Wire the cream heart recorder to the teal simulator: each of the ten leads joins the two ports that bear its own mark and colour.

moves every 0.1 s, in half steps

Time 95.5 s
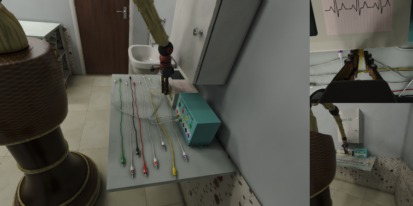C537 R531632462515599502517499402019e457483433

hold
hold
hold
R486472499500498503500
R469450507500492503515
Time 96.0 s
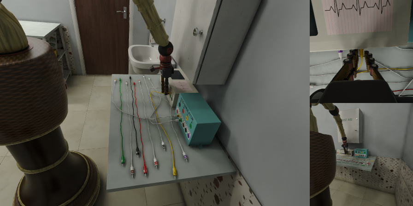C537 R530631462514599502518499402019e457482433

R445444540500466500500
R423464576500438500500
R422486610500418500500
R435500626498410501500
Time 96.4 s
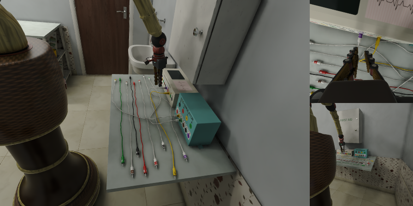C537 R520623472513599506544499410019e450473439

R449510634498406501500
R461512635501404502500
R466512636503402500500
R468512632503404500500
